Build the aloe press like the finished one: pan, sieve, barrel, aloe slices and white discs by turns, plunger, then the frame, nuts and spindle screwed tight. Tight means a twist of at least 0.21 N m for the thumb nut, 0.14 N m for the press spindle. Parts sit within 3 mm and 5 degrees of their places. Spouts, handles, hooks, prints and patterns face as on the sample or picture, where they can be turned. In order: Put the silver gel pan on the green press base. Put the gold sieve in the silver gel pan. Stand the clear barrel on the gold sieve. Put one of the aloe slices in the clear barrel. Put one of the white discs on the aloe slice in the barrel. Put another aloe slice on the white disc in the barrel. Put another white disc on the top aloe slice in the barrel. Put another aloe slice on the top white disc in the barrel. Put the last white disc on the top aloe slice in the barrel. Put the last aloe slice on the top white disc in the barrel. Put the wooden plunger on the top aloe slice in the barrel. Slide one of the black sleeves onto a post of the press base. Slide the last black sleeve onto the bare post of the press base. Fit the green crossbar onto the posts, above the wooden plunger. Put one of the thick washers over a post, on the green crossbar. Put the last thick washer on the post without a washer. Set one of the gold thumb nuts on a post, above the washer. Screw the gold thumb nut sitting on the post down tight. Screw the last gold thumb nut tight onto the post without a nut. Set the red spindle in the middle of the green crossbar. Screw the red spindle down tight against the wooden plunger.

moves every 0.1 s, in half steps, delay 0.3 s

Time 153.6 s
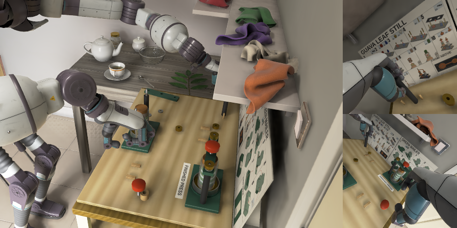C536 R479657415502600501599498512029t524524634i525592635m508554593e354610351 L574681537529596498404529504021t522463653i534422654m509422654e461627630

Lt500499500i500501500m500500499
Lt501494499i499503499m500501499
Lt501490498i499505499m500502499
Lt501493498i499504499
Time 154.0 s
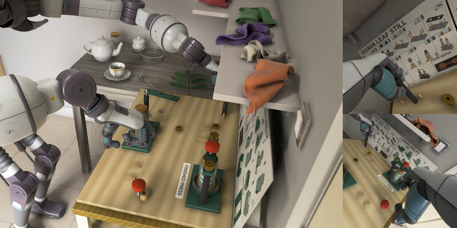C536 R479657415502600501599498512029t524524634i525592635m508554593e354610351 L574681537529596498404529504015t521462653i534427655m509428655e461627630

L500498500t500493498m500503499
L498490498i499504498
L493478497t500491498i499506498m500504498
L477466491
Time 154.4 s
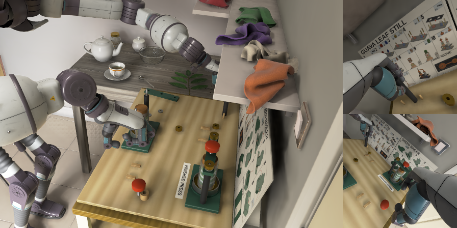C536 R479657415502600501599498512029t524524634i525592635m508554593e354610351 L574681537529596498404529504012t522459653i534427655m509428654e461627630

L459458481
L442450470t501490497
L428448463t501489497m499504499e500478508
L420448456t501488496i499506498m499505498e503476503
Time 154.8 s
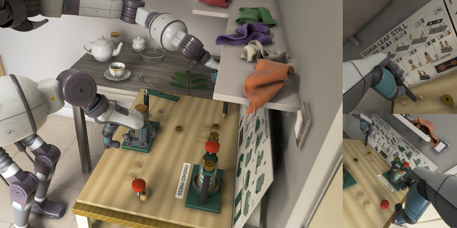C536 R480657415502600501599498512029t524524634i525592635m508554593e354610351 L572677536529596498404529504011t522460653i533428654m509428654e461626631

L420448454e504480499
L420450454500504502500i499507498m500505498e505484495
L420454454500506502500e506484492
L420456452500508502500e508484492
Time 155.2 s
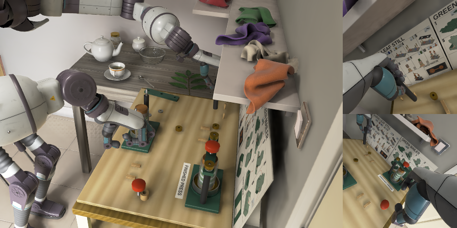C536 R479657415502600501599498512029t524524634i525592635m508554593e354609351 L557666529529596498404529504010t522459653i534428654m508429654e461622634

L419454451500510502500e510484488
L417458449502510502500e513486483
L418456447500510502500e514486480
L418460447500510502500e517486474
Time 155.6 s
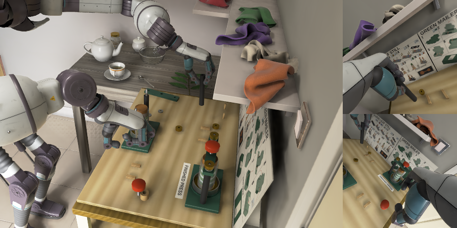C536 R479657415502600501599498512029t524524634i525592635m508554593e354609351 L540655519529596497405529507010t522459653i534429654m509429654e462619633

L418460447500510502500e518484471
L418464445500510502500e521484465
L420464444500510502500e523484458
L419466442500510502500e524486454
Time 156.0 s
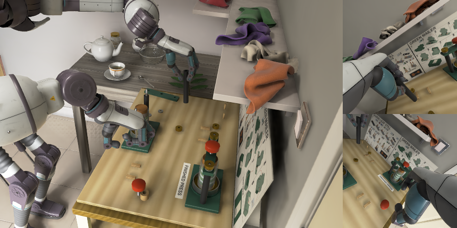C536 R479657415502600501599498512029t524524634i525592635m508554593e354609351 L524647509529596495405529514010t522459653i534429654m509429654e464616629

L419470442500510502500e525486447
L419470442500510502500e525484439
L421474442500510502500e524486435
L425476441500508500500e525486429
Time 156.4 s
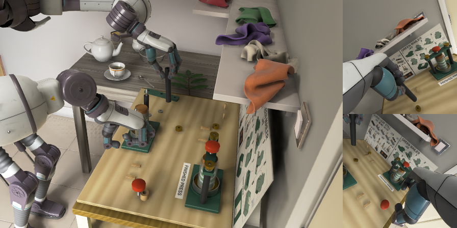C536 R479657415502600501599498512029t524524634i525592635m508554593e355609351 L504638496528596493407529521010t522459653i534429654m509429654e469613620

L432480446500506500500e523486429
L450490458
L467492473
L483498487
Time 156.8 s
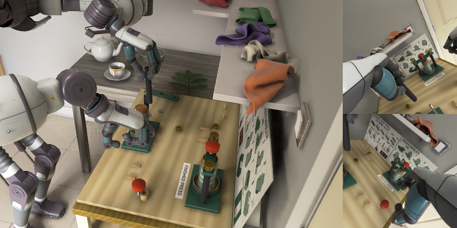C536 R479657415502600501599498512029t524524634i525592635m508554593e355609351 L487632483527596491408529528010t522459653i534429654m509429654e474609606

hold
hold
hold
L502504500503500505500
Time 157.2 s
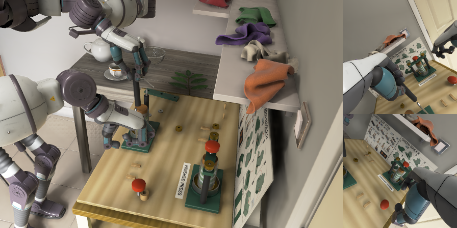C536 R479657415502600501599498512029t524524634i525592635m508554593e355610351 L479631476527596491409528529010t522459653i534429654m509429654e477608597

L502508498505500511500
L502512498502500510500
L500514500
L500510502500500502500
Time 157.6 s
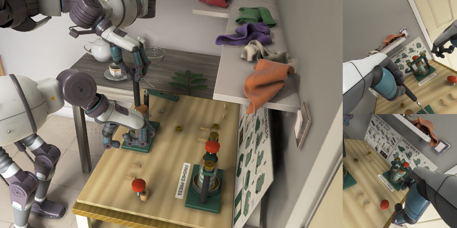C536 R479657415502600501599498512029t524524634i525592635m508554593e355610351 L479631477525596492408527529010t522459653i534429654m509429654e477608597

hold
hold
hold
L500502498
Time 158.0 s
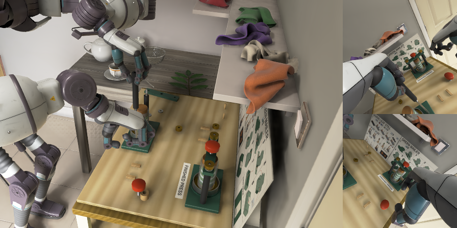C536 R479657415502600501599498512029t524524634i525592635m508554593e355610351 L479634476521598493407522530010t522459653i534429654m509429654e477610596

L500506498
L500510500
L498510500
L498508500
L500508498
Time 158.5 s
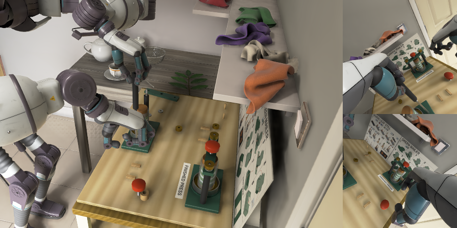C536 R479657415502600501599498512029t524524634i525592635m508554593e354610351 L479634476520598493407522530010t522459653i534429654m509429654e477610596

L499510496
L499510494t500488497m500504499
L499510494
L499508494e500498498
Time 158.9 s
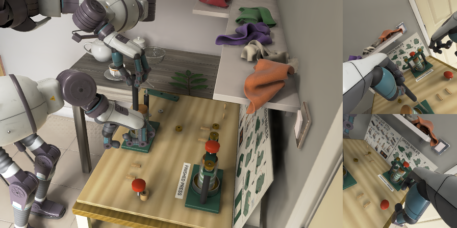C536 R479657415502600501599498512029t524524634i525592635m508554593e355610351 L478637476520598493407522530010t522459653i534429654m509429654e477612596

L499508496
L500508498
L500510500
hold
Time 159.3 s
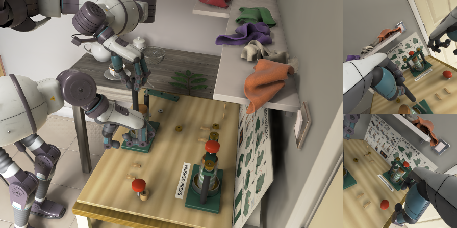C536 R479657415502600501599498512029t524524634i525592635m508554593e354609351 L478639475520598493407521530010t521459653i534429655m509429654e477613595

L500502500
hold
hold
L501516506t500490497i499505498m500503499
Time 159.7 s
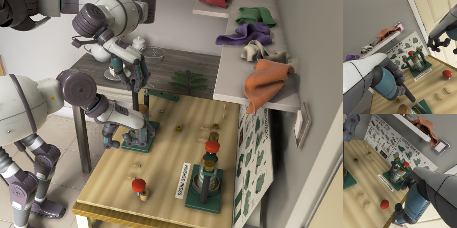C536 R479657415502600501599498512029t524524634i525592635m508554593e354609351 L478640475521598493407522530010t521459653i534429655m509429654e477613595

L503536512t500491497
L502556510t500492498i499504499m500502500
L501566504t500493498e494532512
L498574500e494534510
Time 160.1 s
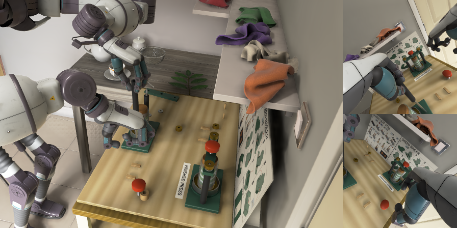C536 R479657415502600501599497512029t524524634i525592635m508554593e354609351 L478642475521598493407522530010t521459653i534429655m509429654e476614596

L500572498i499504499e492538508
L500572500t500494499i499503499m500502499e490540508
L498574500e490540508
L498568500t501494499e491536506
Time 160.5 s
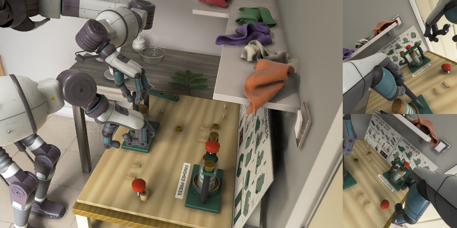C536 R479657415502600501599498512029t524524634i525592635m508554593e354610351 L478656476520598493407522530011t521459653i534429655m509428655e475622599

L498558500e491530506
L498542500
L500524500
L500512500
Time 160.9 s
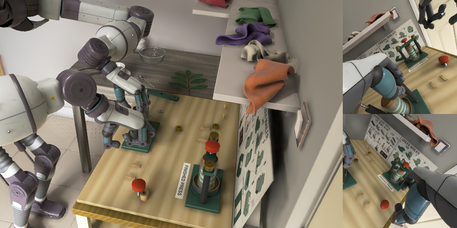C536 R479657415502600501599497512029t524524634i525592635m508554593e354609351 L479671476520598493407522530011t521459653i534428655m509428655e473630600

hold
hold
Lt500496499i499503499m500502499
Lt500499500i500501500m500501500
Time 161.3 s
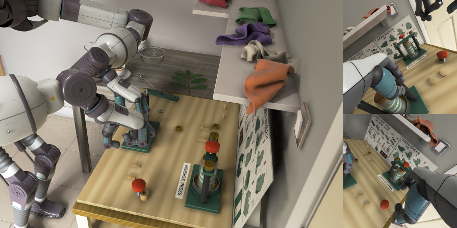C536 R479657415502600501599498512029t524524634i525592635m508554593e354609351 L479678476521598493407522530011t521459653i534428655m509428655e472633601

Lt500501500i500499500m500499500
hold
Lt500501500i500499500m500499500
Lt500501500i500499500m500499500
Lt500503500i500497500m500497500
Lt500506500i500491500m500491500
Lt500504500i500493500
Lt500501500i500496500m500496500
hold
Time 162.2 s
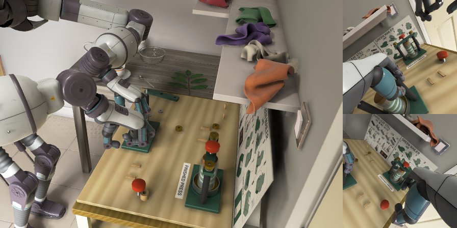C536 R479657415502600501599498512029t524524634i525592635m508554593e354609351 L479678476520598493407522530016t521462653i534425655m509425655e472633601

Li500501500m500501500
hold
L500490500
L500476500
L500458500
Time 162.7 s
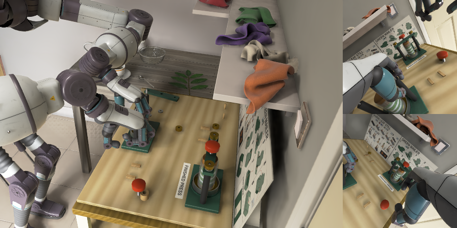C536 R479657415502600501599498512029t524524634i525592635m508554593e354609351 L479678476520598493407522530026t521465653i534419655m509419655e472633601

L500444500e511464495
L500434500
L500432500
L500444500
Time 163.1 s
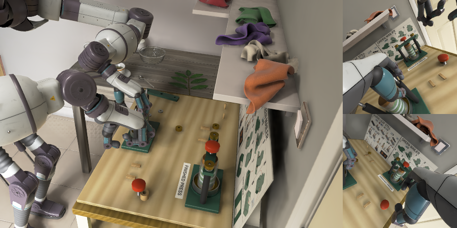C536 R479657415502600501599498512029t524524634i525592635m508554593e354609351 L478673476521598493407522530026t521465653i534419655m509419655e472631600

L500460500
L500482500
hold
hold
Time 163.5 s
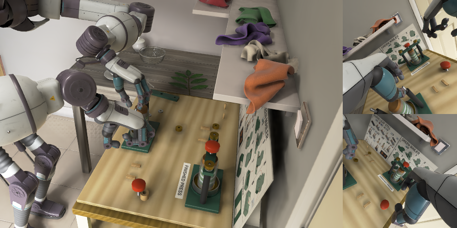C536 R479657415502600501599497512029t524524634i525592635m508554593e354609351 L478658476520598493407522530026t521465653i534419655m509419655e474624599

hold
L500498500
Lt500505501i499493501m500505497
Lt500520503i497477503m498519482
Lt500534502i494463501m498525462
Lt501537498i492466497m500519449
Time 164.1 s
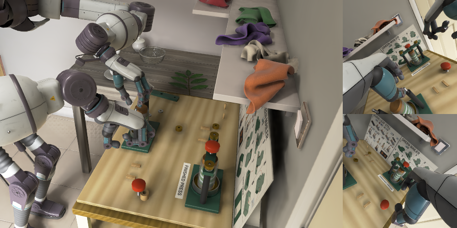C536 R479657415502600501599498512029t524524634i525592635m508554593e354609351 L478657476520598493407522530026t521465653i534419655m509419655e475623599

Lt500529495i493476494
Lt500516496i494488496
Lm501500494
Lm501499495
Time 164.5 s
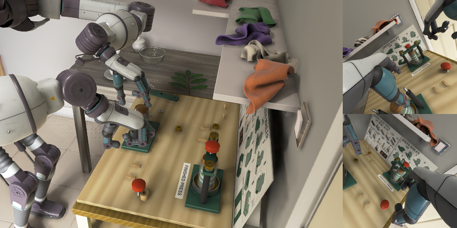C536 R479657415502600501599498512029t524524634i525592635m508554593e354609351 L478656476520598493407522530063t521498656i528383657m507446614e475623599

Lm500499496
hold
hold
hold
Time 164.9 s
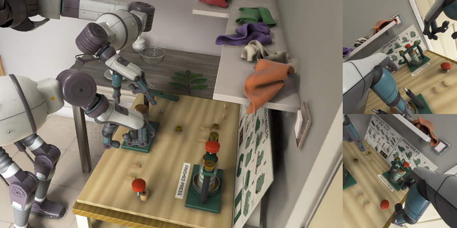C536 R479657415502600501599498512029t524524634i525592635m508554593e354609351 L478656476520598493407522530085t521513652i522371653m509446595e475623599

hold
L505502513500506500500t500493502i499509502e496490526
L510504528500514502500t500490502i499512502
L517508549501522504500t500488501i500513501
L521512567501530504500t500489500i500511500
L525516574501534504500t500491500i500510500e445488631
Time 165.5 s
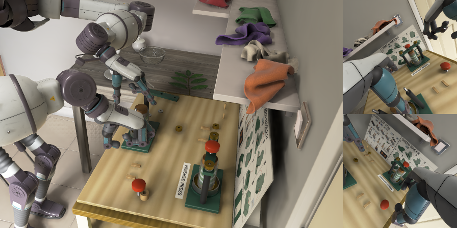C536 R479657415502600501599498512029t524524634i525592635m508554593e354609351 L479657477520598493407522531082t521512652i522373653m508446593e474622601

L525520576501536504500t500491500i500510499e439482629
L525524576501536504500t500491499i500510493e433484620
L523528575501536506500t500491495i502510487e432486608
L523528575501536506500t501490489i503509484e433482593
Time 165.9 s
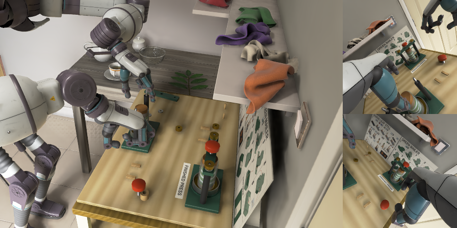C536 R479657415502600501599497512029t524524634i525592635m508554593e354609351 L483659490517598491415519550059t521497654i521390655m508446593e466620623

L523532575503536503500t502490484i503508488e436482582
L523534573503536503500t502493487i501503494e442482568
L520536571501534506500t501496491i500502498e447484557
L520536571503534505500t500496496e455486547
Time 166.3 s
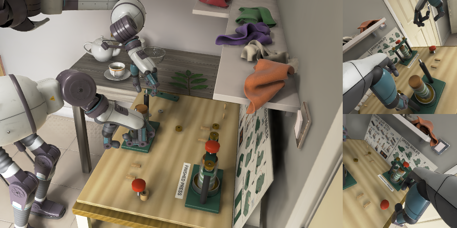C536 R479657415502600501599497512029t524524634i525592635m508554593e354609351 L488665506511599489431516571038t522484648i523405641m508446593e452617646

L520536571503536503500t500499500e461490537
L518538570502536502500t500499502i500503500m500500499e467496528
L518538570502534502500t500501499i500501500m501500500e472500523
L517540568505534503500t500500499e483502514
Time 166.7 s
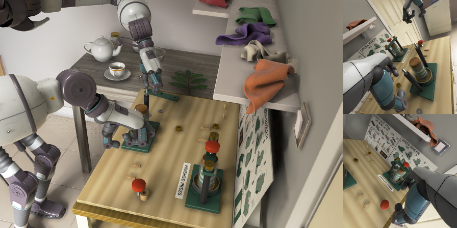C536 R479657415502600501599497512029t524524634i525592635m508554593e354609351 L492672522506599489452512587028t524476634i525410635m508446593e441613659

L517540566505536503500t500499498i500501499m500500499
L515542566504536501500t500500499i500499500m499500500
L515542568504536501500t500499499i500500501
L515542566506536501500t501498500i500499501m500500501
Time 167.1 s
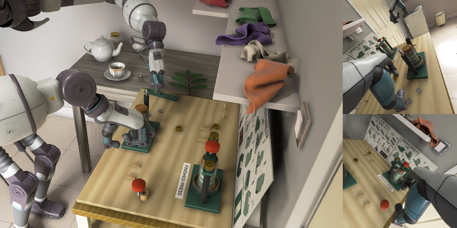C536 R479657415503600501599497512029t524524634i525592635m508554593e354609351 L496680537503600490476510597027t524476634i525411635m509446593e435613665

L515542566506536501500t500498500
L514542564506536501500t500499500
L514542564506536499500e508508492
L513538559506532499500e512504489
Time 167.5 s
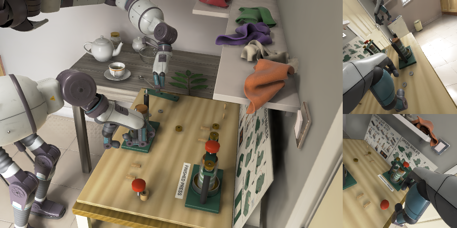C536 R479657415502600501599497512029t524524634i525592635m508554593e354609351 L499688550500600492500508600026t524475633i525411635m508446592e433616666

L511532551506528499500
L508524537504520499500
L505518523504514501500
L503508512
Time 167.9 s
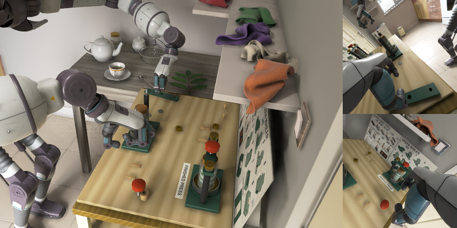C536 R479657415502600501599498512029t524524634i525592635m508554593e354609351 L502698566500600496529504596025t524473633i525411635m508446593e434618665

hold
hold
hold
L500514500500500498500
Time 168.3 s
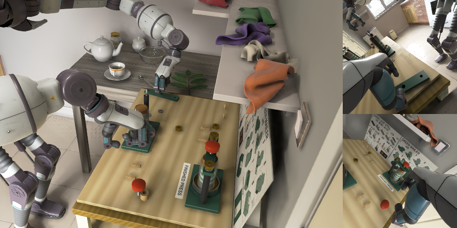C536 R479657415502600501599498512029t524524634i525592635m508554593e354609351 L503702572499600498539502592025t524473633i525411635m508446593e435620663

L500528500
L500534502
L502532502
L500520500
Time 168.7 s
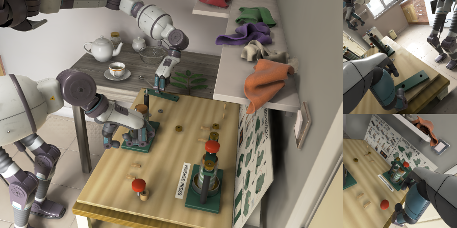C536 R479657415502600501599497512029t524524634i525592635m508554593e354609351 L503703572500600498539502592025t524473633i525411635m508446593e435620663

hold
hold
hold
hold
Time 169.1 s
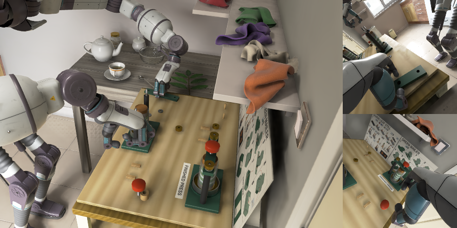C536 R479657415502600501599498512029t524524634i525592635m508554593e354609351 L503710572500600498539502592025t524473633i525411635m508446593e436622662

L500504498500498500500
L500506498
L498508500
L500506500
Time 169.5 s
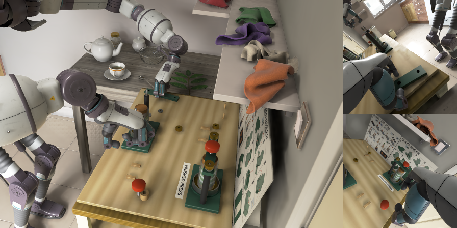C536 R479657415502600501599498512029t524524634i525592635m508554593e354609351 L503710572500600498539502592025t524473633i525411635m508446593e435622662

L500504500
hold
hold
hold
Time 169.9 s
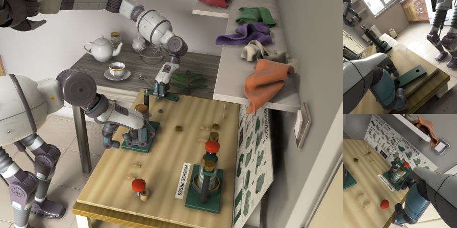C536 R479657415502600501599498512029t524524634i525592635m508554593e354609351 L503711572500600498538502592025t524473633i525411635m508446593e435623662

Lt500497500i500504500
Lt500495500i500505500
Li501505500
Lt500497500i501505500
Li501505500
Lt500498500i500505500
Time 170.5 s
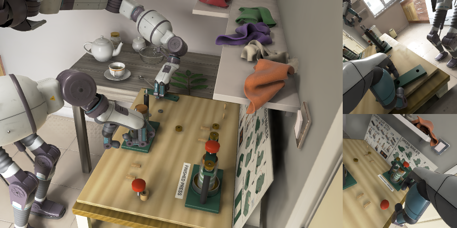C536 R479657415502600501599498512029t524524634i525592635m508554593e354609351 L503711572500600498538502592019t524470633i525415636m508446593e435623662

Lt500499499i500503498m500500499
Lt501492497i502509496m500500496
Lt502485494i503514492
Lt502484494i503515493m500500496
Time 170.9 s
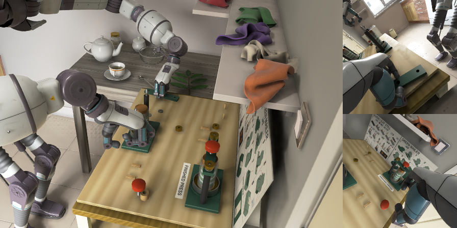C536 R479657415502600501599498512029t524524634i525592635m508554593e354609351 L503711572500600498538502592016t524468633i526419636m508446593e435623662

L500494500t502483494i503518492m500500496
L498484498500498500500m500500496
L494472493500492500500m500500496
L491464486500484500500t501483493m500500496e487478515
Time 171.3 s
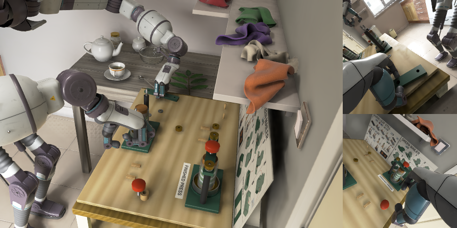C536 R479657415502600501599498512029t524524634i525592635m508554593e354609351 L503711572500600498538502592014t525466633i527420635m509445588e435623662

L485454477500474500500e482474520
L480446466500468500500m500500496e477474524
L477446460500466500500
L478444458500464500500
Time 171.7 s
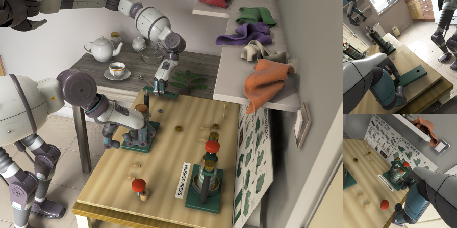C536 R480657415502600501599498512029t524524634i525592635m508554593e354609351 L502706570500600498533502595014t525466633i527420636m509445583e434620664

L480448455500464500500t502483493m500499499
L479448453498464498500
L479448453498464498500
L479450453500464500500
